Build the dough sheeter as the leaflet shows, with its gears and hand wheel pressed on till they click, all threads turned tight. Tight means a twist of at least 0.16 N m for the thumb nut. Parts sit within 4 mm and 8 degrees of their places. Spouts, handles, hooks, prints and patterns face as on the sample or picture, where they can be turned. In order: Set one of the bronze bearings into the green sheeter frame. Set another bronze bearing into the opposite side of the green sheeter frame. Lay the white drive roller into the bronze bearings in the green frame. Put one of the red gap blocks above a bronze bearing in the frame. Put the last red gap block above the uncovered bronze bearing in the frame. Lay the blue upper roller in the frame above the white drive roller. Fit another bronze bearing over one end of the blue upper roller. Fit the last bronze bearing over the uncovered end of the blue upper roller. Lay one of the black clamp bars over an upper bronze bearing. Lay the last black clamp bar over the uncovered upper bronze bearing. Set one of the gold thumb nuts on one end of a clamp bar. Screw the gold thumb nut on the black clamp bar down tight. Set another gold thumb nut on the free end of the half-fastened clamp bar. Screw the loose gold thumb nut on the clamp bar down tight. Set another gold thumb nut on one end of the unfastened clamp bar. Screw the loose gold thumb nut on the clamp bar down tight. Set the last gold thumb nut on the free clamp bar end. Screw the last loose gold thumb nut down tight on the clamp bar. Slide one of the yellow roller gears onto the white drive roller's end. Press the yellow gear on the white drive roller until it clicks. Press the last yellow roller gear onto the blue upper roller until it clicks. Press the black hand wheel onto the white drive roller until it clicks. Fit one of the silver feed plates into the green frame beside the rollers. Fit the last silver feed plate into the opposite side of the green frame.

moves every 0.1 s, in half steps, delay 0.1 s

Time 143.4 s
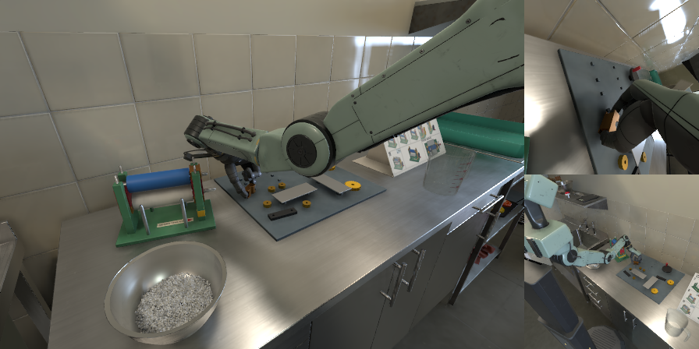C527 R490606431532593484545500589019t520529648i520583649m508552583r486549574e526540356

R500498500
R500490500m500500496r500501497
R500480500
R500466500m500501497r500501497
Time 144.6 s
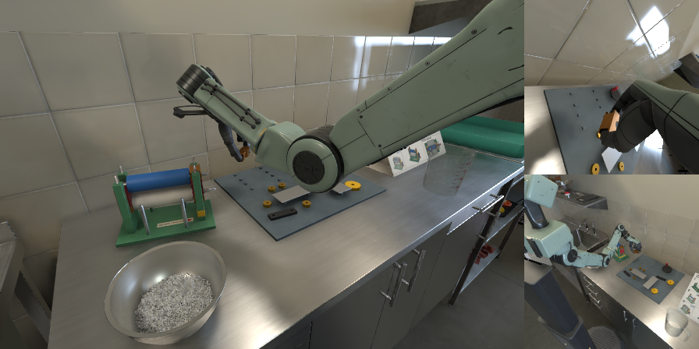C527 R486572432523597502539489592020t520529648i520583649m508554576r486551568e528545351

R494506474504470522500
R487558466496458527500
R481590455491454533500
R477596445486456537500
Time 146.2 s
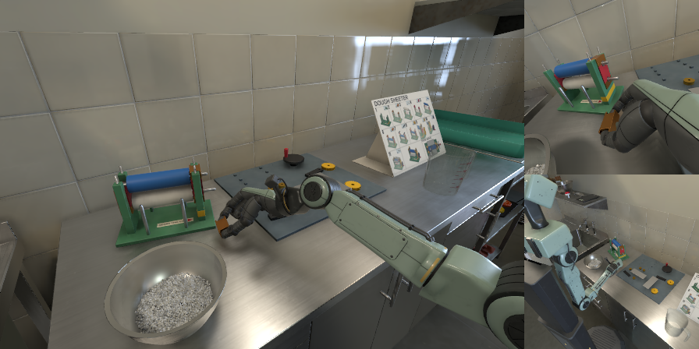C527 R477604379425562475469500595020t519530648i520583649m508554576r486551568e589577301

R500524500
R500514500
R500506500
hold
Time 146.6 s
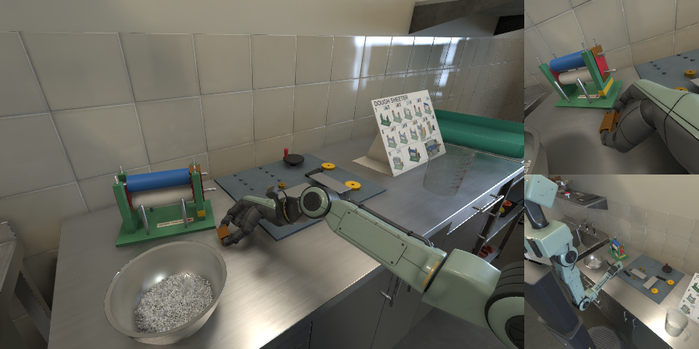C527 R477609379425562475469500595020t519530648i520583649m508554576r486551568e589577301

Rt503516497
hold
hold
R500500500t502511498i502488498
Rt500503500i500497500
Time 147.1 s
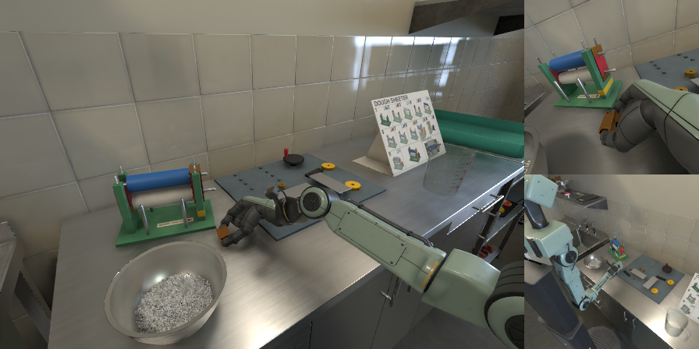C527 R477609379425562475469500595020t520530648i520583649m508554576r486551568e589577301

Rt499500500i500501500
Rt500499500
hold
Rt500499500i500500499
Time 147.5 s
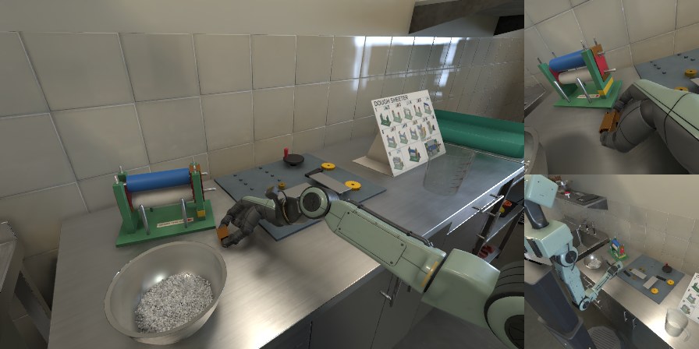C527 R477609379425562475469500595023t519527648i520586649m508554576r486551568e589577301

Rt500497500i500503500
Rt500491500i500508500m500499504r500499504
Rt500489500i500509501m500498508r500499506
Rm500498509r500499506
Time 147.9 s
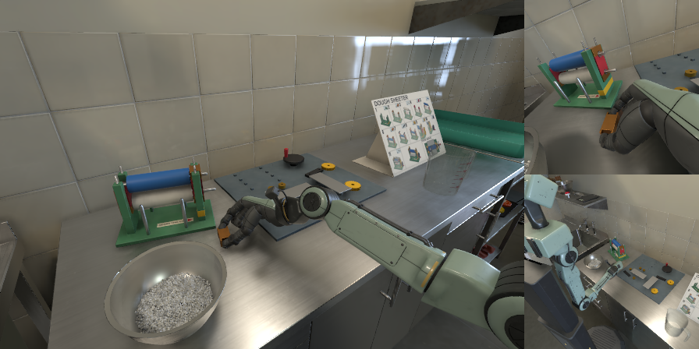C527 R477609379425562475469500595030t519522648i520590649m508553578r486551570e589577301

Rt500496501m500500508r500499506
Ri500501500m500501506r500499506
Ri500501500r500499505
Rm500500502r500499503
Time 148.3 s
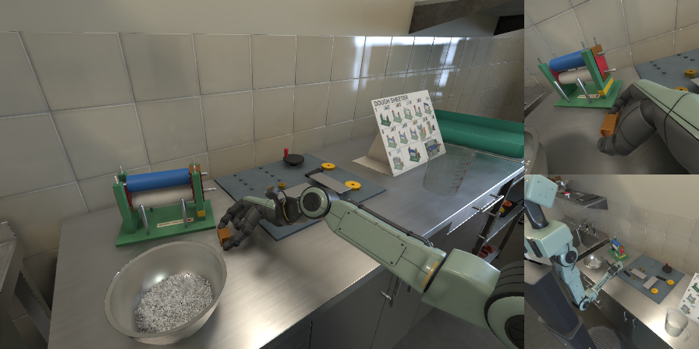C527 R477609379425562475469500595039t519516649i520595650m508553588r486549578e589577301

hold
hold
R500494500
R500486500
R501476498
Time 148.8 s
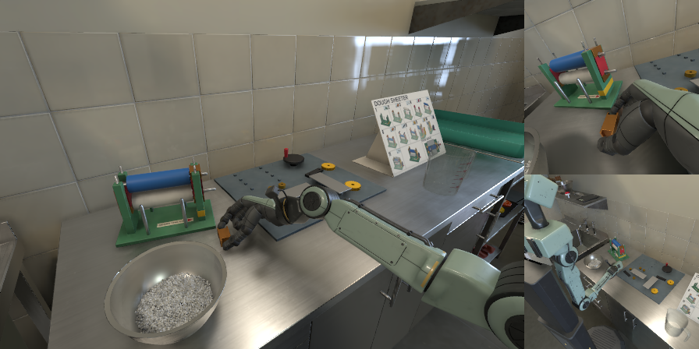C527 R477608379425562475469500595039t519516649i520596650m508552589r486548580e589577301

R501468498
R500464500
R499464502
R499472502
